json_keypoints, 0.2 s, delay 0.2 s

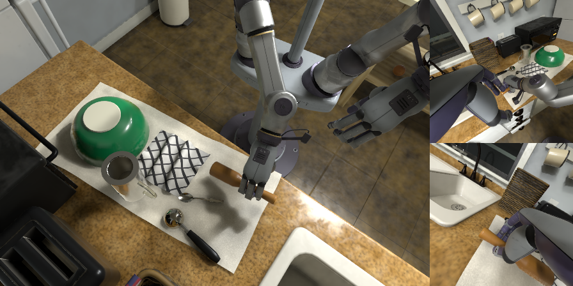R 639 110 63, 24 16 -96, 97 -3 24, 15, tips 18 35 137, 24 67 138, 6 67 138, -13 67 133. L 488 203 314, -16 -32 -93, -95 29 6, 47, tips 17 -20 137, 25 -83 138, 5 -83 138, -15 -84 134. Camera 929 91 848, -41 -18 -89, -47 88 4
{"right": {"points": [610.3, 90.0, 178.1, 621.5, 110.0, 59.0, 656.0, 109.0, 67.3], "thumb": [17.9, 34.7, 136.6], "index": [23.8, 66.8, 137.8], "middle": [5.5, 66.5, 137.6], "ring": [-13.3, 67.5, 133.0]}, "left": {"points": [507.2, 241.5, 425.8, 455.9, 212.3, 316.0, 520.0, 192.8, 311.8], "thumb": [16.8, -19.6, 136.6], "index": [25.4, -83.0, 138.2], "middle": [5.5, -83.3, 137.9], "ring": [-14.7, -83.8, 134.0]}}

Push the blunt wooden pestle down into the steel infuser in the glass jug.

{"right": {"points": [622.0, 30.2, 253.0, 632.8, 65.7, 138.4, 652.8, 62.6, 141.2], "thumb": [20.4, 67.5, 122.7], "index": [21.9, 47.4, 129.9], "middle": [5.5, 56.2, 132.9], "ring": [-13.4, 64.4, 132.1]}, "left": {"points": [507.3, 241.6, 425.7, 455.7, 212.3, 316.1, 520.2, 192.6, 311.8], "thumb": [16.8, -19.0, 137.1], "index": [25.5, -83.1, 138.3], "middle": [5.5, -83.3, 138.0], "ring": [-15.1, -83.5, 134.0]}}
